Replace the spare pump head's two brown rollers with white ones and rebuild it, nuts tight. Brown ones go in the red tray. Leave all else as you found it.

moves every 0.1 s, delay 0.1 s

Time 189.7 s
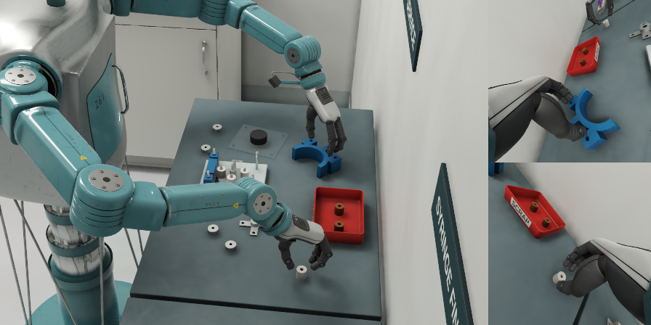C537 R534758501500600500599500514031t515524624i524570626m506570625e447688468 L552751599501600500440500580062t515492625i524415626m506415625e486692666

R500508500
hold
hold
hold
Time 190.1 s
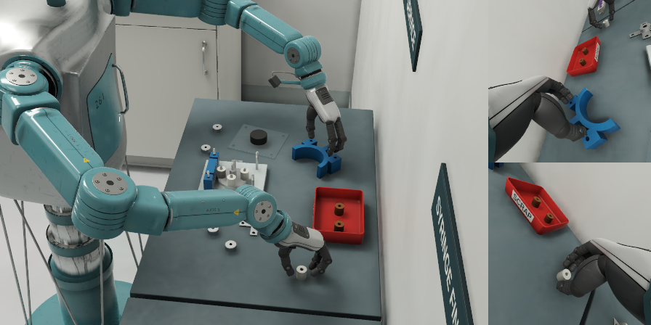C537 R534761501500600500599500514031t515524624i524570626m506570625e447690469 L552751599501600500440500580062t515492625i524415626m506415625e486692666

Rt500505500i499493499m500495500
Rt500511500i499488499m500490500
Rt500503500i499498500m500499500
Rt501508498i500497499m500498499
Rt500499500i501500500m500496500
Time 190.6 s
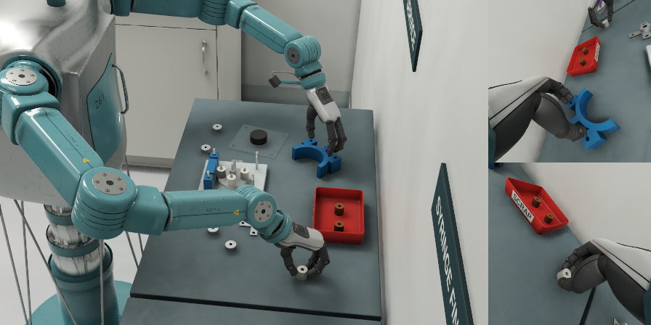C537 R534761501500600500599500514019t515530624i523564625m506565625e447690469 L552751599501600500440500580062t515492625i524415626m506415625e486692666

Rt500498500i500501500m500496500
Rm500499501
Rt500506499i499498500m500501500
Rt501510498i499495499m500498499
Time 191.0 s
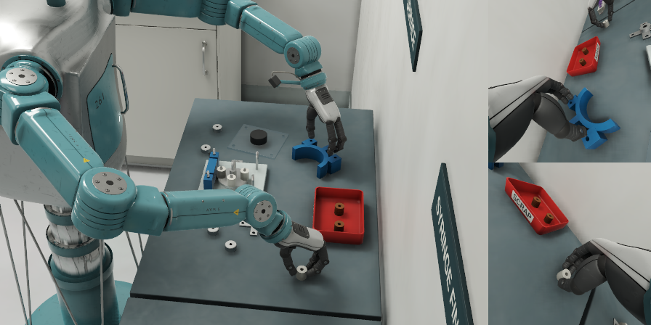C537 R534761501500600500599500514019t515529624i524564625m506562625e447690469 L552751599501600500440500580062t515492625i524415626m506415625e486692666

Rt500507498i500496499
Rt500506499i500496499m500496498
Rt500507498i500495499m500495498
Rt501509498
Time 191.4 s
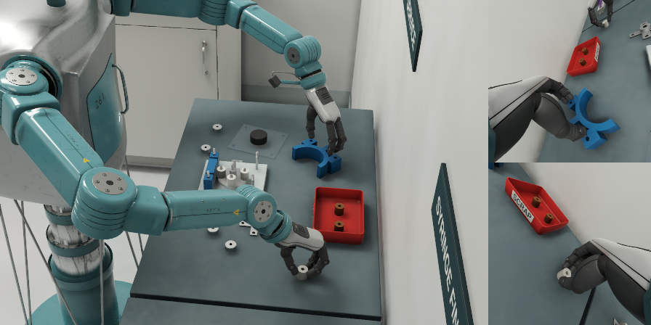C537 R534761501500600500599500514014t515533624i524562625m506562625e447690469 L552751599501600500440500580062t515492625i524415626m506415625e486692666

Rt501510497
R500495500t501511497i499494498m500495498
R500486500m500494498
R499471503t501511497
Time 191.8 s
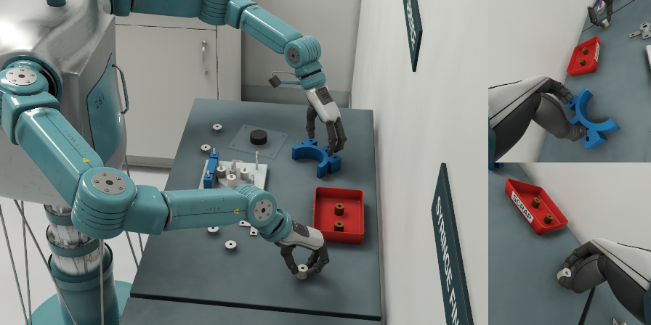C537 R534760501500600500599500514013t516533624i524562625m507562625e447690469 L552751599501600500440500580062t515492625i524415626m506415625e486692666

R497456508t501512496e496479494
R492452520e497477495
R485460537500501500500i499494498e500481498
R479475551t501513496i498493498m499493497
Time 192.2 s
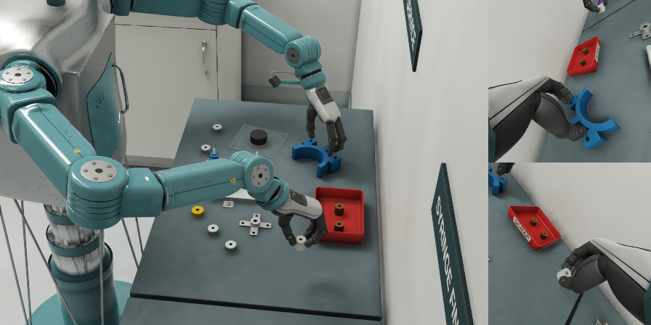C537 R532742507500600500599500514013t516534624i524561625m507561625e446683467 L552751599501600500440500580062t515492625i524415626m506415625e486691666

R476489559500501501500t501515495i498492498
R475498562 L500500500
R475500563500501500500
R475500563i499492497e525503524
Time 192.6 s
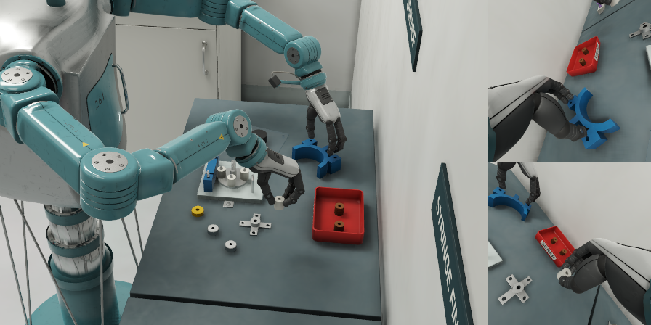C537 R521738532500600500599500513013t515534624i523561625m506561625e450681470 L552751599501600500440500580062t515492625i524415626m506415625e486692666

R474500562501501501500e528502530
R474500562501501501500e530503537
R475500562e530505542
R476500561500501500500e528506546
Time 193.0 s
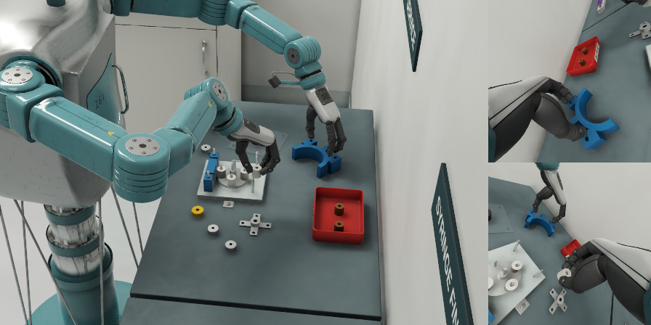C537 R510738558500600500599500511013t515534624i524561625m506561625e462682483 L552751599501600500440500580062t515492625i524415626m506415625e486692666

R476500559e525505550
R480505549500501500500e519506545
R486515534
R492521518
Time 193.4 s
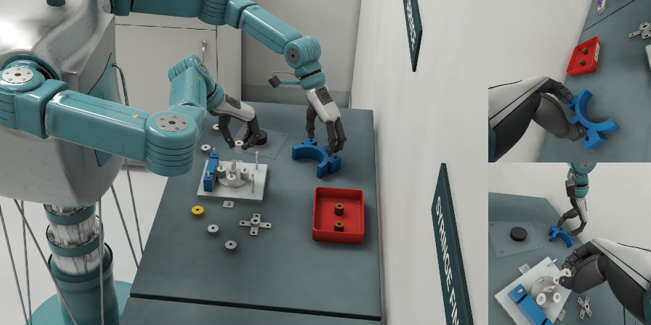C537 R500739581500600500600500510013t515534624i524561625m506561625e472684503 L552751599501600500440500580062t515492625i524415626m506415625e486692666

R497522507501500500500
R499518502
hold
hold
